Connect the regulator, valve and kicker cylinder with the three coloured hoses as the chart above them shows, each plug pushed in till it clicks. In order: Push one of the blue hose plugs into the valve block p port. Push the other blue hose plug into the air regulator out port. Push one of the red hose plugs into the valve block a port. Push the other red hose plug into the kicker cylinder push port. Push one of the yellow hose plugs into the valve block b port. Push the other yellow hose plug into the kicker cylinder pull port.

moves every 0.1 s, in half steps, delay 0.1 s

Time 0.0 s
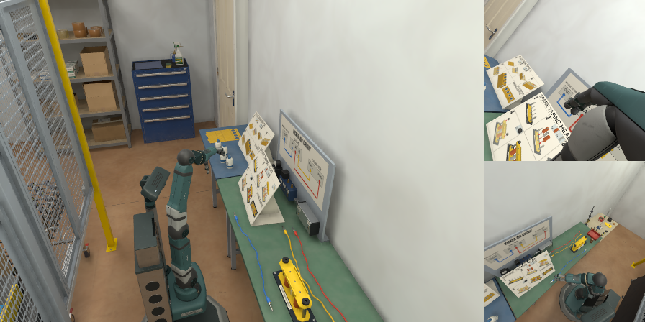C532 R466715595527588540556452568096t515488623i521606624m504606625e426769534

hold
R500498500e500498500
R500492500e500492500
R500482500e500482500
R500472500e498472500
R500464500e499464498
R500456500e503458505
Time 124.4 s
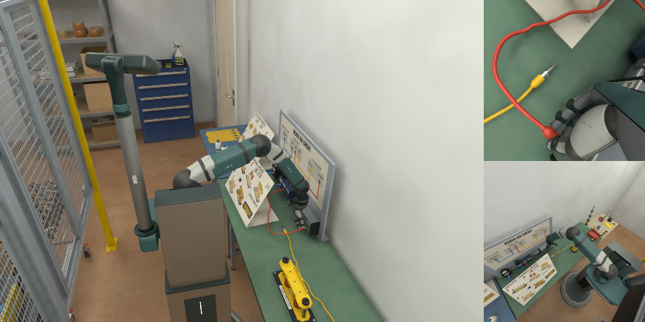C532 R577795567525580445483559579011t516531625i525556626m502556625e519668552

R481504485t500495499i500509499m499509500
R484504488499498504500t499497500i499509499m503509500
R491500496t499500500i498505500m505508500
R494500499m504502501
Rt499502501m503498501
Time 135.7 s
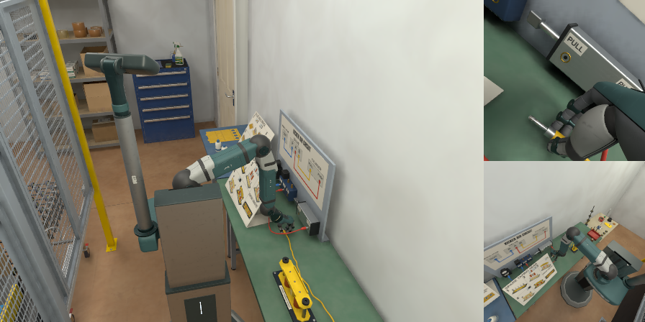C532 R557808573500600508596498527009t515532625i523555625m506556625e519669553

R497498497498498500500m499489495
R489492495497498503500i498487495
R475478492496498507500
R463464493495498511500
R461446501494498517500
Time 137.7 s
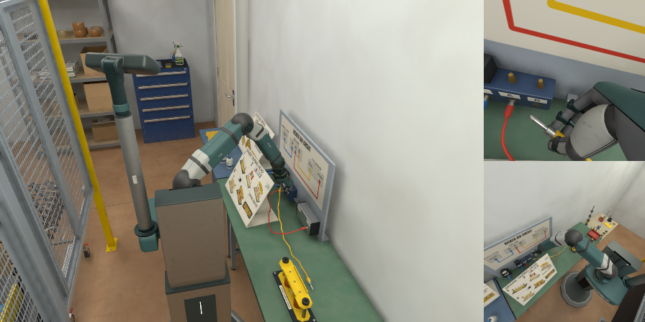C532 R552776626464586536589543487009t515533625i524556626m506557626e500652570

R462518577502528519500
R469516567500532518500
R477512550498534518500i497486494m500488493
R485508535498534516500
R494506517497534514500
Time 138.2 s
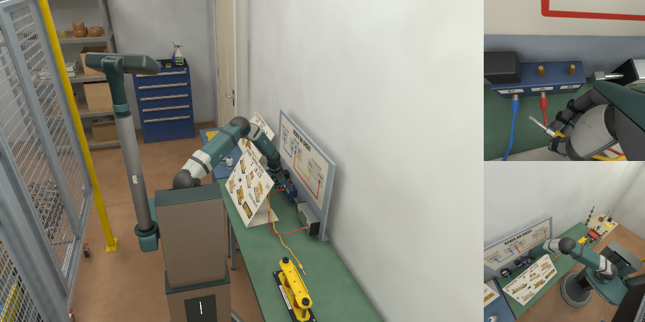C532 R544779642462580547574556463009t515533625i525555625m507557625e497660579

R502506500495534513500
R510504486495534513500
R513504474495534511500
R516508467495534511500
R517512463493534511500
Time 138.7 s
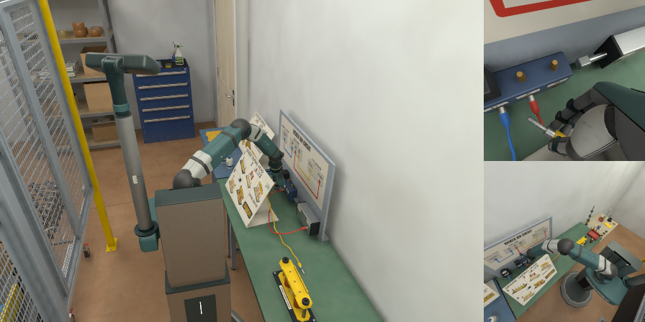C532 R547781638469579554553561441009t514533625i525555625m507557625e499663579

R517518465496536509500
R516526469497536505500
R512536478499534504500
R508544485500532502500t504525491m498487494
R504544493502528500500
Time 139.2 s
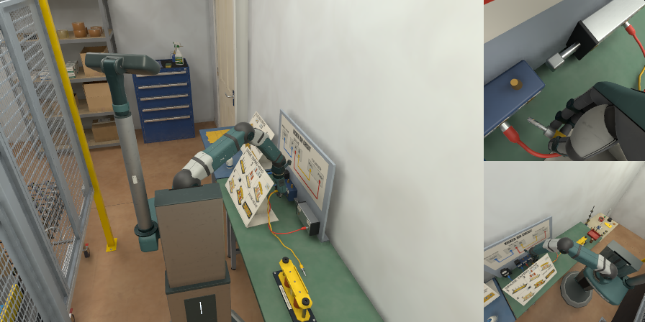C532 R551789632483579559528562426009t514533625i525555625m507557625e502667578

R502538499502522499500
R500528500502516499500
R500520500500510500500
R500510500500506500500
Rt505526490
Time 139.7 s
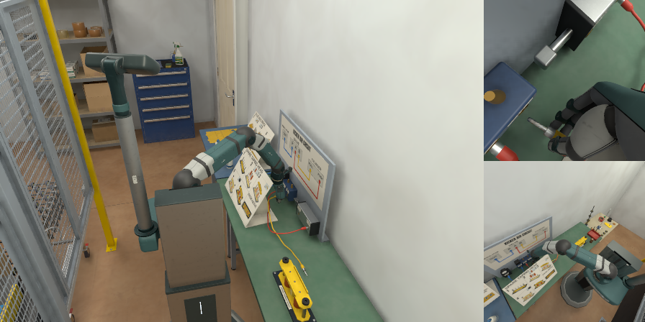C532 R552795632491578562519562424009t515532625i525555625m507557625e503672579

hold
hold
R502500499500508500500
R506502499500516500500
R508502500500512500500
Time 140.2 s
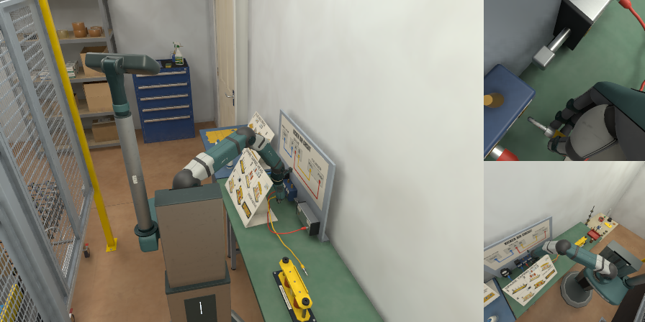C532 R552795631495578563514563423009t515532625i525555625m507557625e503672579

R510502502500506500500
R512500503
R512500503500500500500
R510498502
R508498502
